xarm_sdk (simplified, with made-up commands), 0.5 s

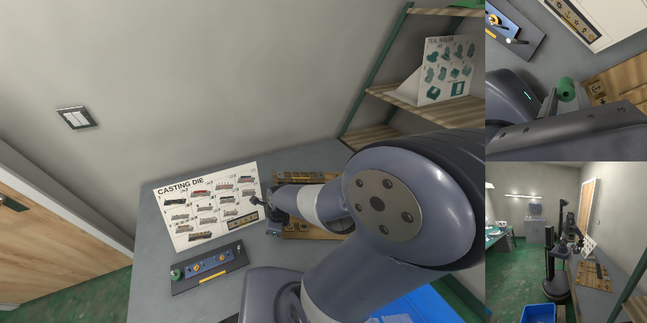R 292 95 143, 1 -1 -100, 100 -8 1, 33. Base. Head 9 45. Camera 21 166 765, 70 11 -71, 16 -99 0
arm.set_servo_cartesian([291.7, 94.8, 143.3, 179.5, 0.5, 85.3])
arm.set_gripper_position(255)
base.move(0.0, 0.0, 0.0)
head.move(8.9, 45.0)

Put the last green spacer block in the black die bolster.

arm.set_servo_cartesian([226.8, 205.6, 155.6, 180.1, -0.1, 81.9])
arm.set_gripper_position(10)
